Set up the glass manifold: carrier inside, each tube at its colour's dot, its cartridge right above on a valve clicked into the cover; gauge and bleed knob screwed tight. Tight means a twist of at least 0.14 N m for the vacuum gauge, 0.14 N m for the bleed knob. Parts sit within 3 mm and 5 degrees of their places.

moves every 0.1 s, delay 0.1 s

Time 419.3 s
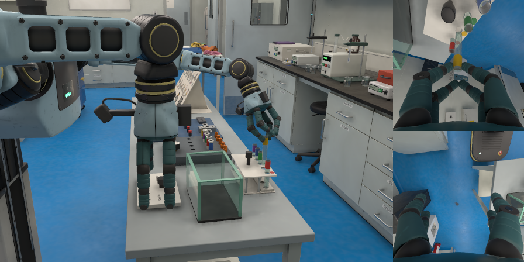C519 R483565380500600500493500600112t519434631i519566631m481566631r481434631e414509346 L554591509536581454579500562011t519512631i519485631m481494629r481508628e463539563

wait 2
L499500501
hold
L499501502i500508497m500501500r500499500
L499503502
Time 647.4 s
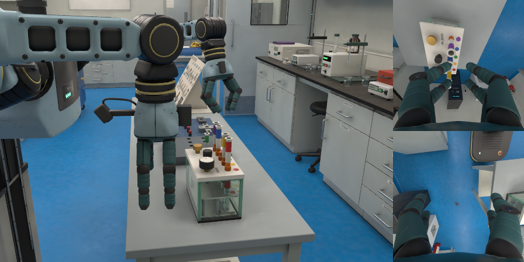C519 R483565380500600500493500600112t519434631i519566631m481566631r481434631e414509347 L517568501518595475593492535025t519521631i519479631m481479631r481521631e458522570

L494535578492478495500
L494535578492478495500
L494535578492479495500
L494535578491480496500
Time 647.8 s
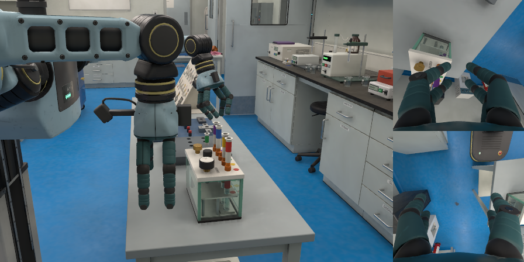C519 R483565380500600500493500600112t519434631i519566631m481566631r481434631e414509347 L515579527531591472581490558025t519521631i519479631m481479631r481521631e440529587

L493535578491480496500
L493535578491481496500
L493535577491482496500
L494534573492485496500
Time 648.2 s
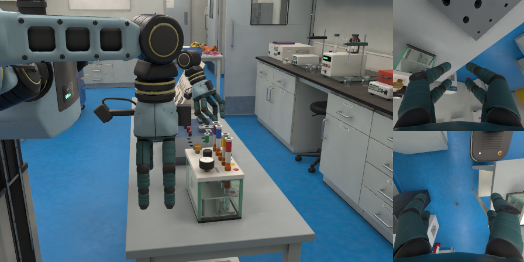C519 R483565380500600500493500600112t519434631i519566631m481566631r481434631e414509347 L513591552541586470566494575025t519521631i519479631m481479631r481521631e422534596

L494532566493487497500
L495527554495490497500
L496523541496493498500
L497519528
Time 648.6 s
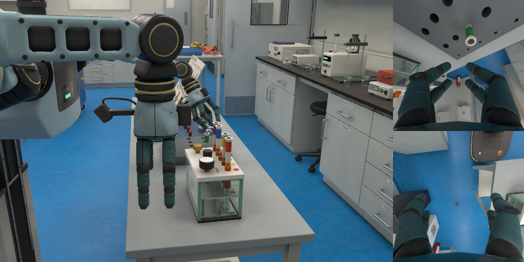C519 R483565380500600500493500600112t519434631i519566631m481566631r481434631e414509347 L512602573548582469555499584025t519521631i519479631m481479631r481521631e412535598

L498515517499497499500
L498511509
L498508504
L498504502500499500500
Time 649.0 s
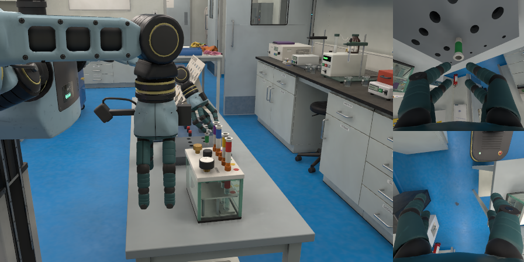C519 R483565380500600500493500600112t519434631i519566631m481566631r481434631e414509347 L511607579550581470552500585025t519521631i519479631m481479631r481521631e411535598

L499502500
hold
hold
hold
hold
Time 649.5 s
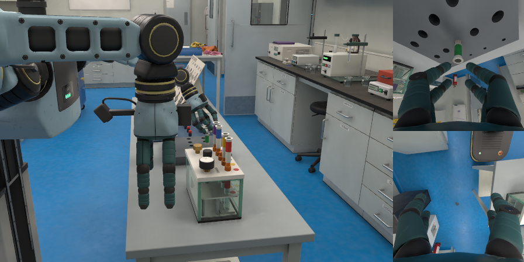C519 R483565380500600500493500600112t519434631i519566631m481566631r481434631e414509347 L511608579550581470551500586025t519521631i519479631m481479631r481521631e412536598

hold
L499499499
L500499499
hold
L500499499
L499499499
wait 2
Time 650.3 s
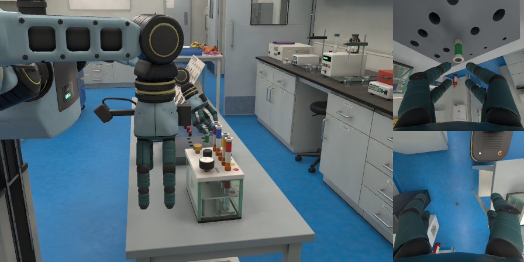C519 R483565380500600500493500600112t519434631i519566631m481566631r481434631e414509347 L511608579550581470552500586025t519521631i519479631m481479631r481521631e412536598

L499504500
L498508500
L498513500e506499500
L498514500
L499511500
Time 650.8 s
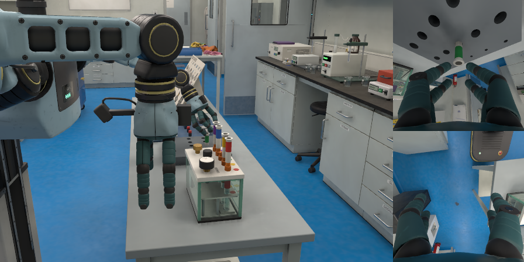C519 R483565380500600500493500600112t519434631i519566631m481566631r481434631e414509347 L511610579550581470552500586025t519521631i519479631m481479631r481521631e412536597

L499508500
L499504500
hold
hold
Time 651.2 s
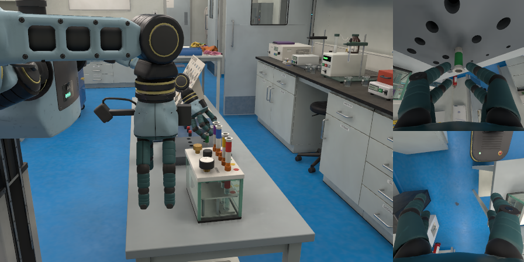C519 R483565380500600500493500600112t519434631i519566631m481566631r481434631e414509347 L511613579550581470552500586025t519521631i519479631m481479631r481521631e414536597

hold
Lt500495500i500505500m500505500r500495500
hold
Lt500495500i500505500r500495500
Lt500495500i500505500m500505500r500495500
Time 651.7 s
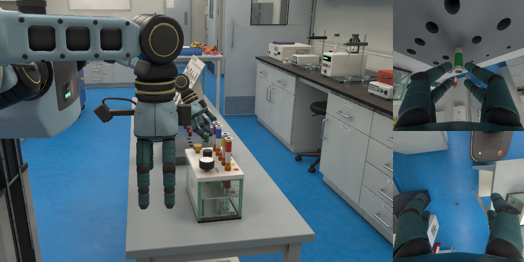C519 R483565380500600500493500600112t519434631i519566631m481566631r481434631e414509347 L511613579550581470551500586019t519517631i519482631m481482631r481518631e414536597

Lt500499500i500501500m500501500r500499500
Lt500496499i500506498m500506498r500494498
Lt500494497i500510496m500510496r500490496
hold
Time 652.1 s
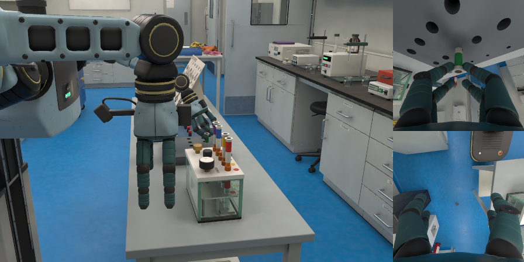C519 R483565380500600500493500600112t519434631i519566631m481566631r481434631e414509347 L511613579550581470552500586013t519514631i519485631m481486631r481514631e414536597

Lt500494498i500509497m500506498
L499493500
L499484500
L499471500
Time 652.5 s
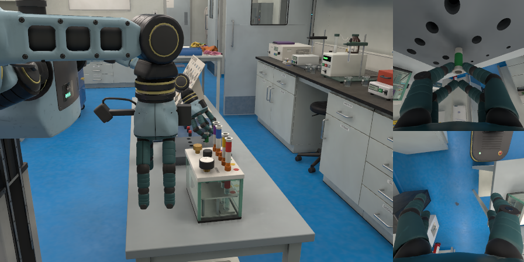C519 R483565380500600500493500600112t519434631i519566631m481566631r481434631e414509347 L511613579550581470552500586010t519513630i519487630m481493628r481507628e414536597

L499460498500501500500
L500451488500504500500
L501445475500507500500
L501446459500510500500
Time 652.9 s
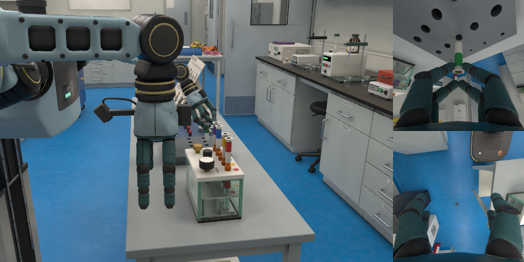C519 R483565380500600500493500600112t519434631i519566631m481566631r481434631e414509347 L511602578550581469553500585010t519513630i519487630m481493628r481507628e410534598

L502449445499513500500
L502454434499516500500
L503458429499518500500
L502461427500519500500
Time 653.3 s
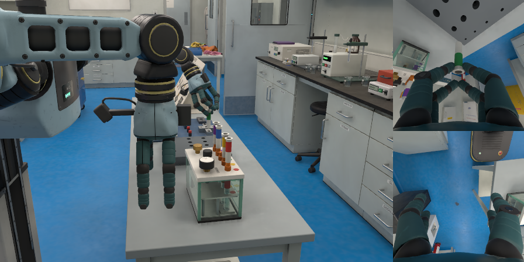C519 R483565380500600500493500600112t519434631i519566631m481566631r481434631e414509347 L512585562546581463563500578010t519513630i519487630m481493628r481507628e412532598

Re500500500 L502462426500520500500e538494490
L502463426500521500500e542492487
L502463426499521500500e546490482
L501463427499521500500e548490478
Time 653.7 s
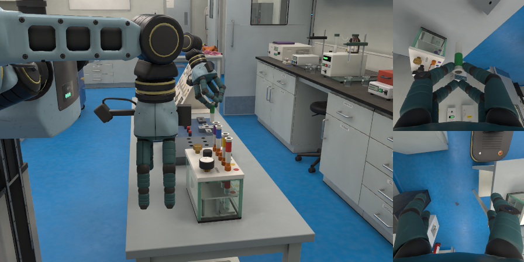C519 R483565380500600500493500600112t519434631i519566631m481566631r481434631e414509347 L514572538536581454579500562010t519513630i519487630m481493628r481507628e424530595

L501463427499521500500e549487473
L501463427499520500500
L501465427500519500500
L501471427500517499500
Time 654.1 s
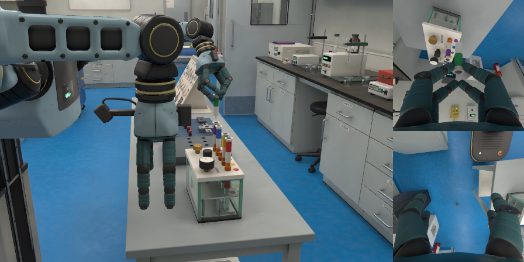C519 R483565380500600500493500600112t519434631i519566631m481566631r481434631e414509347 L515560513524581447591500541010t519513630i519487630m481493628r481507628e440526587

L501479429499515499500
L501494439499512499500e533494462
L500510452499509500500
L500529470499506500500
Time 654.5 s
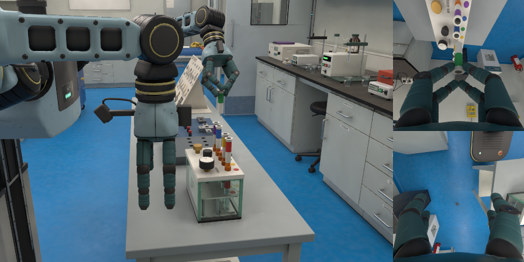C519 R483565380500600500493500600112t519434631i519566631m481566631r481434631e414509347 L516552490514581443597500524010t519513630i519487630m481493628r481507628e455523574

L500542485
L499545496
L499540500
L498531501500500499500
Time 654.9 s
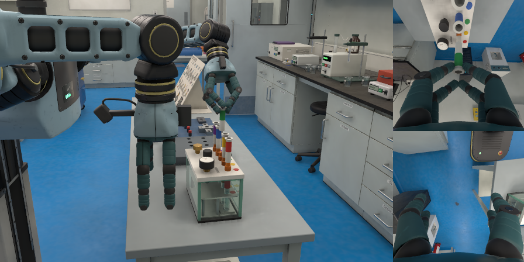C519 R483565380500600500493500600112t519434631i519566631m481566631r481434631e414509347 L517564481510581442598501518009t519513630i519487630m481493628r481507628e459528569

L498522501
L498515501
L499509501
L499505501
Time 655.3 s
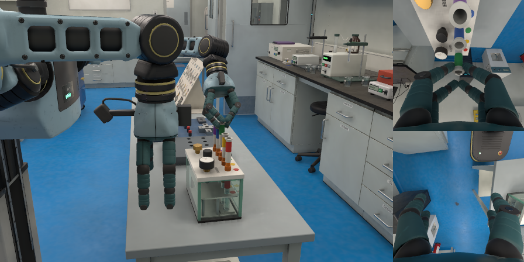C519 R483565380500600500493500600112t519434631i519566631m481566631r481434631e414509347 L516573481511581442598500518009t519513630i519487630m481493628r481507628e459532570

hold
hold
hold
hold
hold
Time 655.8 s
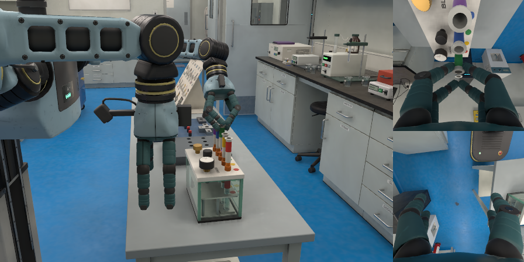C519 R483565380500600500493500600112t519434631i519566631m481566631r481434631e414509347 L516574481511581442598500518009t519513630i519487630m481493628r481507628e459532570

L499500502
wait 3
L499501502e501497499
L499503503
hold
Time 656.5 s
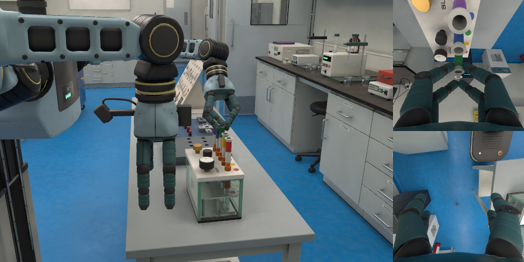C519 R483565380500600500493500600112t519434631i519566631m481566631r481434631e414509347 L516574482511581442598500518009t519513630i519487630m481493628r481507628e459532570

hold
hold
L499500501
hold
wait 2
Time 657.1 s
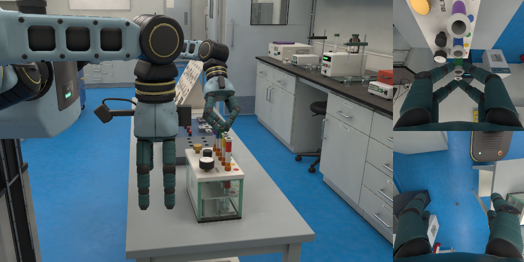C519 R483565380500600500493500600112t519434631i519566631m481566631r481434631e414509347 L516575482511581442598500518009t519513630i519487630m481493628r481507628e458532570

L499499500
hold
hold
L499500500
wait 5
L498500501
hold
L498501501
L499503501
L499504501
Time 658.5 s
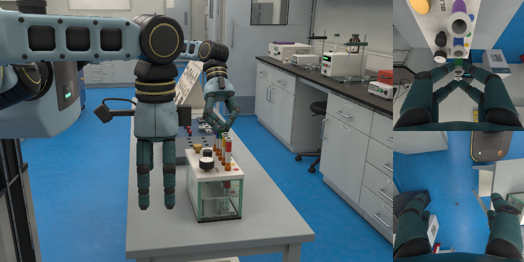C519 R483565380500600500493500600112t519434631i519566631m481566631r481434631e414509347 L516575482511581442598500518009t519513630i519487630m481493628r481507628e458532570

L499506501
L499505501
L499505501
hold
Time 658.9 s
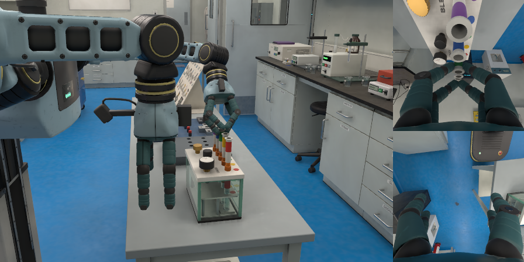C519 R483565380500600500493500600112t519434631i519566631m481566631r481434631e414509347 L516577482511581442598500518009t519513630i519487630m481493628r481507628e458533570

hold
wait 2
Lt500497499i500504499m500501500r500499500
Lt501500500i500499500m500500501r500501500
Lt500502500i500498500m500498500r500502500
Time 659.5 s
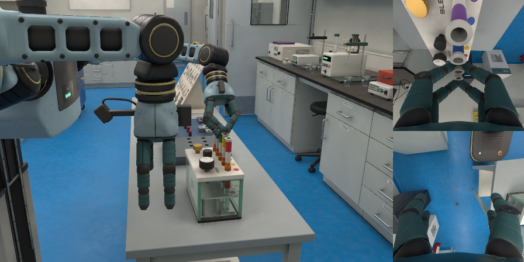C519 R483565380500600500493500600112t519434631i519566631m481566631r481434631e414509347 L516578482511581442598500518010t519513630i519487631m481493628r481507628e458533570

Lt500504500i500496500m500496500r500504500
Lt500507500i500494500m500491501r500508501
Lm500490502r500510502
Lm500491502r500509502
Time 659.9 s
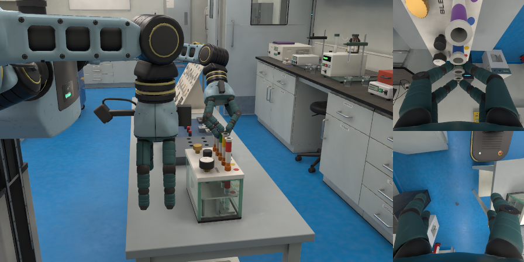C519 R483565380500600500493500600112t519434631i519566631m481566631r481434631e414509347 L516578482511581442598500518018t519517631i519483631m481489629r481511629e458533570

hold
L498496501m500496501r500504501
L498488501
L499476501
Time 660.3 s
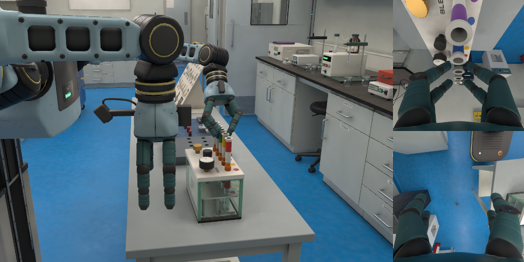C519 R483565380500600500493500600112t519434631i519566631m481566631r481434631e414509347 L516578482511581442598500518025t519521631i519479631m481481631r481519630e458533570

L499462500
L498454504e499481501
Re501502499 L496453512e496481505
L495461522e491486511
